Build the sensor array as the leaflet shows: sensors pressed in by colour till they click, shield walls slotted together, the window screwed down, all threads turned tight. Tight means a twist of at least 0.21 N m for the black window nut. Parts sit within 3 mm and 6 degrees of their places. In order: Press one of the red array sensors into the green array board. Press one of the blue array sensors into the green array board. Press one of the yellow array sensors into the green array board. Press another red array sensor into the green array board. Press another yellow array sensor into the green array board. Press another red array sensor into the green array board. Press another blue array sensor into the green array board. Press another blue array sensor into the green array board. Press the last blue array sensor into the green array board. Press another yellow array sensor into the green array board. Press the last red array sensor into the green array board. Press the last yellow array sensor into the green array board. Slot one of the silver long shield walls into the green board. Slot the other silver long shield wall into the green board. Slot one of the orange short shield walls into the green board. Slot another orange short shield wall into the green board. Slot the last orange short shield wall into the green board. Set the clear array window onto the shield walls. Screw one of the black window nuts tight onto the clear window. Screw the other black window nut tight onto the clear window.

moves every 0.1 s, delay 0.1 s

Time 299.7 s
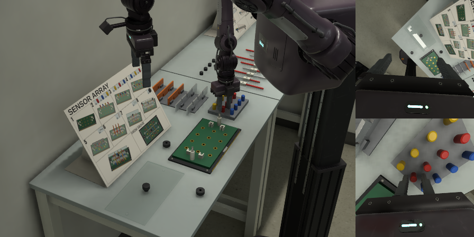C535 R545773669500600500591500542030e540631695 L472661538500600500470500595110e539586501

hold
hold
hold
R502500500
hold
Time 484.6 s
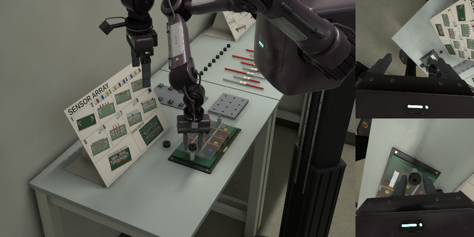C535 R511763590500600500402500482038e497657654 L472661538500600500470500595110e539585501

hold
R501499500500500500482
hold
hold
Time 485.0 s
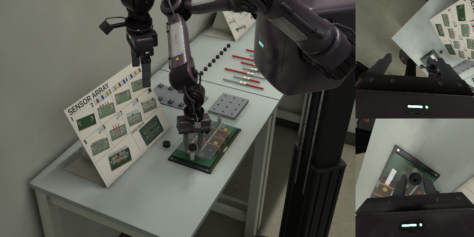C535 R511763590500600500402500480038e497657654 L472661538500600500470500595110e539585501

hold
hold
hold
R502500499500504500500
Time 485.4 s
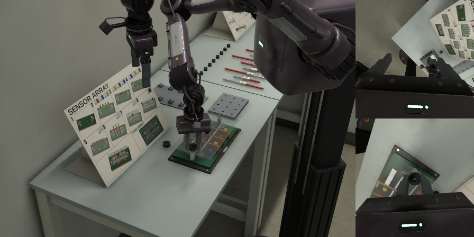C535 R510763590500600500402500480027e497657654 L472661538500600500470500595110e539585501

R502500499500524500504
R502500499500546500500
R502500500500556500500
R502500500500558500500e505507504
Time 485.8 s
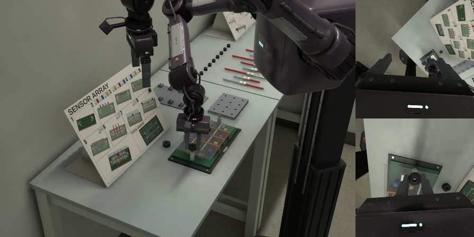C535 R510763590499600500407500537027e499660656 L472661538500600500470500595110e539585501

R502500500500558500500
R502500499500558500500
R502500499500557500500
R502500499500557500500
